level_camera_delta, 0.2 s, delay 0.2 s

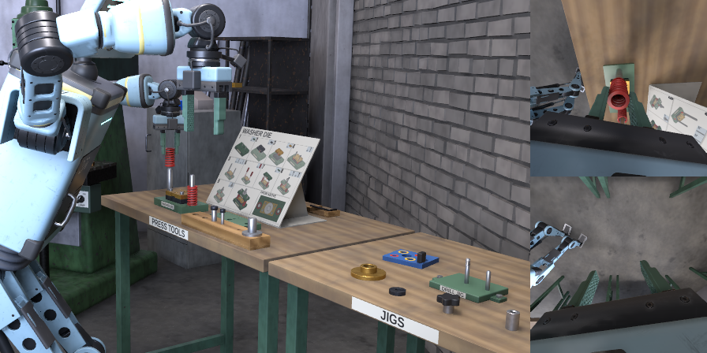R -121 145 1439, 0 100 -1, 77 -1 -64, 74. L -318 327 2422, -1 100 0, 94 1 34, 33. Base. Camera 514, 0 17 99, 100 -2 0

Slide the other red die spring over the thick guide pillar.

R500500500 L499512501500500500490 B500500500
